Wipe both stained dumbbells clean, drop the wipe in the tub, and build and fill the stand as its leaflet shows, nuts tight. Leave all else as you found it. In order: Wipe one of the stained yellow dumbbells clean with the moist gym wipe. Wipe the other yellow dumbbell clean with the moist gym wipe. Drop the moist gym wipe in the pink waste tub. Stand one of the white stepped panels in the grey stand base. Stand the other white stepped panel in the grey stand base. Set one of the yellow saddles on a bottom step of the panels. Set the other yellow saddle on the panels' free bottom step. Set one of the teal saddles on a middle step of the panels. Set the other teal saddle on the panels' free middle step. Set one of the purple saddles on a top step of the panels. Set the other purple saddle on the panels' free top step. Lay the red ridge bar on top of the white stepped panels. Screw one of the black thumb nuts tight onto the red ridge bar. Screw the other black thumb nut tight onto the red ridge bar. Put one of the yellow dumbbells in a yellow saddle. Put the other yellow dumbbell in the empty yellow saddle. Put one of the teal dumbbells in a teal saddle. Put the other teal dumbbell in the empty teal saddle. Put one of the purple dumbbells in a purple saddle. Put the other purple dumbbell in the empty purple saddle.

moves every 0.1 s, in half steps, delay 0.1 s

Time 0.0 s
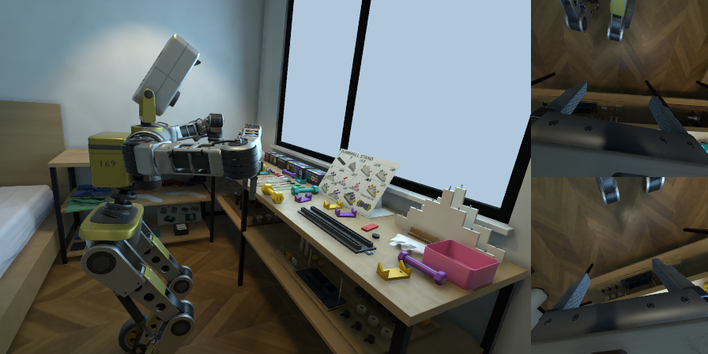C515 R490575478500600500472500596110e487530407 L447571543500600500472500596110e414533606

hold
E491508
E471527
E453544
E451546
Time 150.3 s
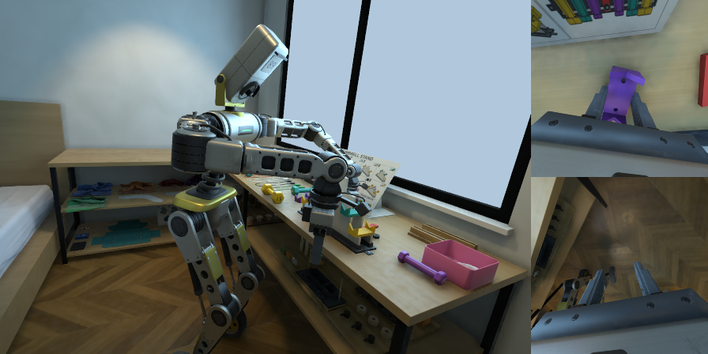C515 R537582391499600500473500404052e466522382 L604615544499600500510500401041e560523586

L499432498
L498412496
L494400485500498500500
L489400474500494500500e493454505
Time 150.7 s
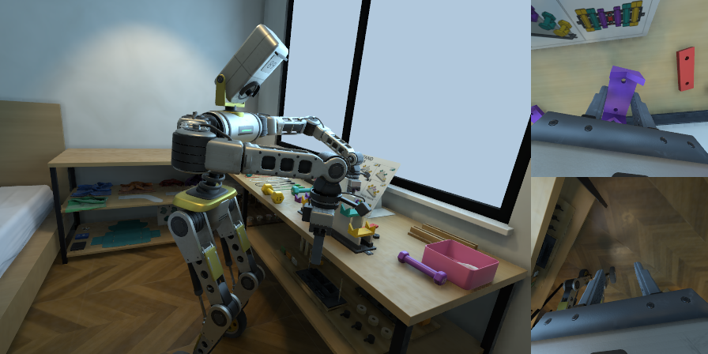C515 R537582391499600500473500404052e466522382 L604599543500600500510500401041e558517590

L486404463501492502500
L483406455501492502500
L481406452500490500500
L479406452500490500500
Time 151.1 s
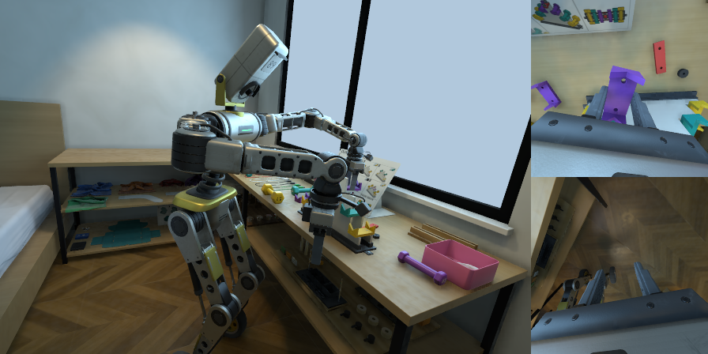C515 R537582391499600500473500404052e466522382 L601577534500600500516500401041e557507590

L480408454500492500500
L482408453500492500500
L482408453501490502500e498452466
L479410452499490503500
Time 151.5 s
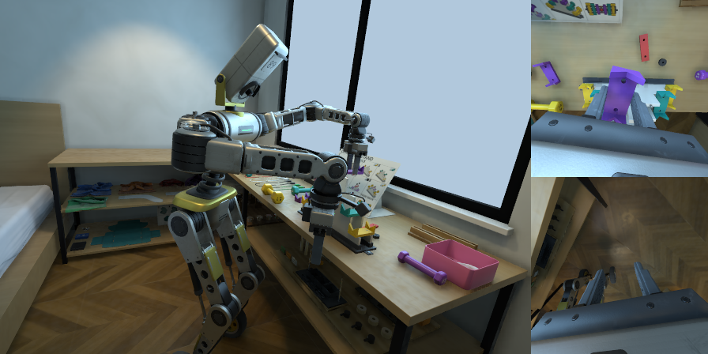C515 R537582391499600500473500404052e466522382 L596556524500600500523500403041e557499585

L478424451500490500500
L477446449500490500500
L478476444500490500500
L476504441500488500500
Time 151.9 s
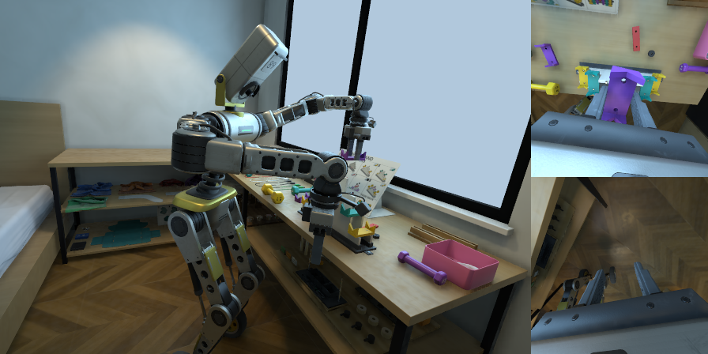C515 R537582391499600500473500404052e466522382 L591541513500600500531500405041e557490577

L474532437500486500500
L474552435498488501500
L477566447498490501500
L484572463500492500500
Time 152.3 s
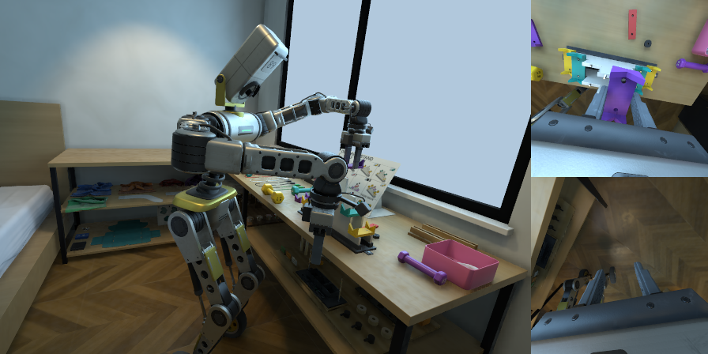C515 R537582391499600500473500404052e466522382 L586550499499600500540500408041e560490567

L491576480
L498578495e509524492
L498566501
L500544500
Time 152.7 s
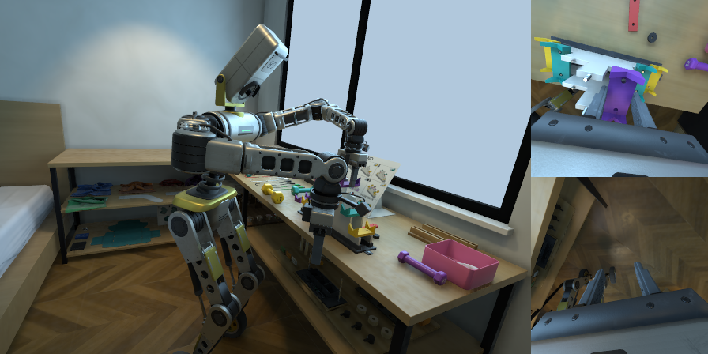C515 R537582391499600500473500404052e466522382 L584567495499600501542501409041e562496562

L500522500
hold
hold
hold
hold
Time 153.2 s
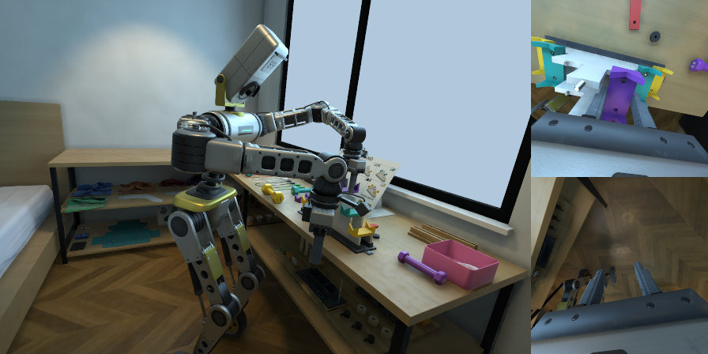C515 R537582391499600500473500404052e466522382 L584571495499600500542501409041e563498562

L500504500499498498500
L501512502
L501514502
L500512500
L499510498
